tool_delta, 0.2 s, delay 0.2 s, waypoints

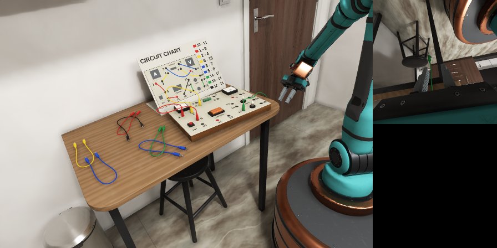R 417 579 1054, -58 72 -39, 56 1 -83, 30. Base. Camera 1298, -8 52 85, 99 15 0

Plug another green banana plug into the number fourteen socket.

R526475575501483499500 B500500500
